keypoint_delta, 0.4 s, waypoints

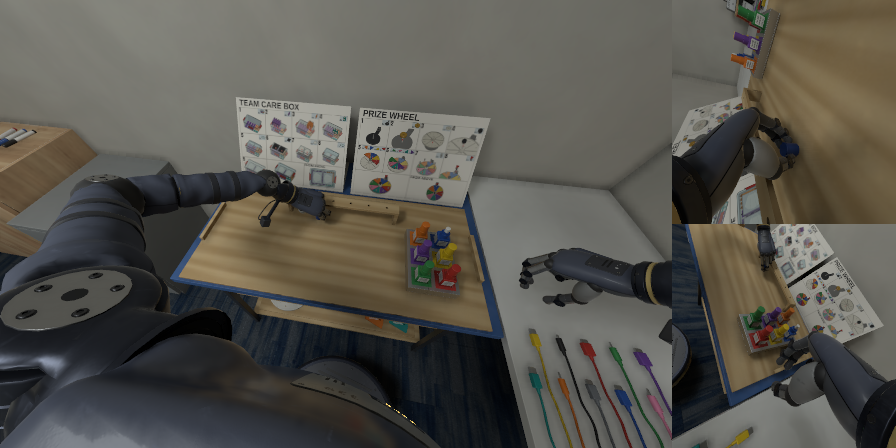R 406 436 167, 0 100 0, -53 1 85, 26, tips 15 26 124, 24 67 125, 6 68 125, -10 40 66, -22 39 59. L -63 597 500, 16 88 45, -94 0 34, 14, tips 15 -32 124, 23 -62 125, 6 -61 124, -10 -40 60, -21 -39 54. Base. Head 23 53. Camera 629, 0 79 61, 100 0 0

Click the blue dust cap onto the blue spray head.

R500500500t500500500m500500500r500500500l500500500 L500500500513500496487500505t502482494i498511496m500508496r500499498l500499498 B500500500
